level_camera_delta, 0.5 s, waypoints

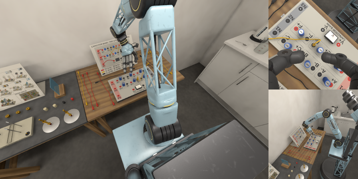R 5 587 663, 43 86 -26, -39 -8 -92, 32, tips 0 -29 158, 30 124 158, 0 26 160, -30 125 157. Base. Camera 789, 0 83 56, 100 0 0

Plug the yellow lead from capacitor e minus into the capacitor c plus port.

R564522602531572533499t500499500i500502498m500501500r500500500 B500500500
